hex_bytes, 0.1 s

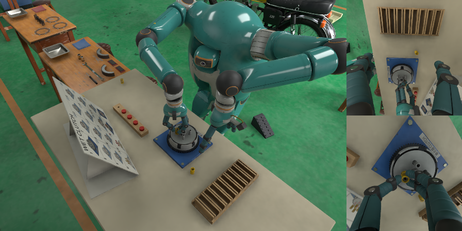R 24 755 644, 7 100 -1, 100 -8 -6, 7, tips 0 -13 145, 12 11 146, -12 11 147. L 160 643 511, 1 100 -1, -76 0 -65, 126, tips 0 76 145, 12 -74 146, -12 -74 147. Base. Camera 848, 1 72 69, 100 -1 0

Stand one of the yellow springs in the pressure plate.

800800800800800800ECD8007EE80380080F80180080E801800800800800800800000800800800800800800800800800800800800
